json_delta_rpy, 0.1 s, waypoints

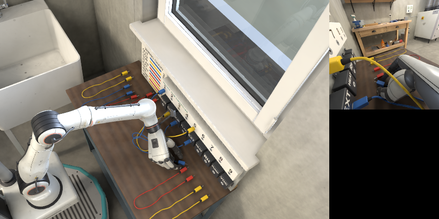R 646 -272 20, 48 -43 -76, -67 -74 -1, 14, tips 23 41 177, 22 91 178, 9 62 106, -14 57 94, -30 55 84. Base. Camera 226 -631 1248, 35 43 -83, 83 -56 7

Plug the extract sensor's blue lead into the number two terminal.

{"arm": {"position": {"x": -0.3, "y": -0.4, "z": -5.2}, "rotation": {"roll": 0.1, "pitch": 0.5, "yaw": 0.0}, "grip": 0.06, "thumb": {"thumb_x": -1.1, "thumb_y": 5.0, "thumb_z": -0.5}, "index": {"index_x": 0.0, "index_y": -3.0, "index_z": 0.0}, "middle": {"middle_x": -0.1, "middle_y": -0.1, "middle_z": 0.0}, "ring": {"ring_x": -0.3, "ring_y": 0.3, "ring_z": -0.4}, "little": {"little_x": 0.4, "little_y": -0.1, "little_z": 0.1}}, "base": {"forward": 0.3, "left": -0.1, "turn_left": 0.0}}
